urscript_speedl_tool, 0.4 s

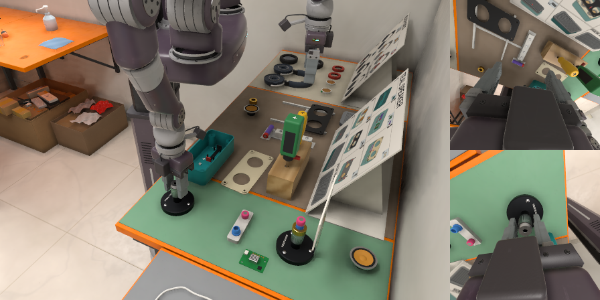R -126 606 619, 0 100 -1, -81 0 58, 36. L 246 411 905, 0 100 0, -20 0 -98, 94. Base. Camera 1462, 0 61 79, 100 0 0

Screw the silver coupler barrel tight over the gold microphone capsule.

speedl(in_tool([-0.001, 0.000, -0.001, 0.00, 0.00, -2.24]), a=5) # right
rq_move(156) # right
speedl(in_tool([0.000, 0.000, 0.000, 0.00, 0.00, 0.00]), a=5) # left
rq_move(0) # left
set_base([0.000, 0.000, 0.000])
